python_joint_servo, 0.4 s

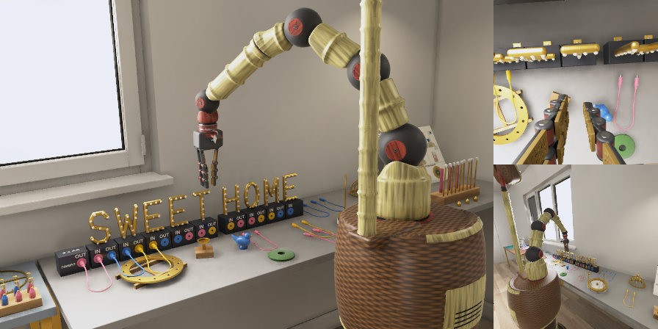R joints -26 25 21 81 -2 49 28, 630 282 244, 6 0 -100, -2 -100 0, 22. Torso joints 244. Base. Camera -816 1037 671, 82 -52 -22, -54 -84 -3
arm.servo_j([-0.448, 0.442, 0.370, 1.408, -0.033, 0.862, 0.493])
arm.gripper.move(0.022)
torso.move(0.244)
base.move(0.000, 0.000, 0.000)

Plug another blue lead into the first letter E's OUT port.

arm.servo_j([-0.258, 0.416, 0.379, 1.430, -0.029, 0.854, 0.327])
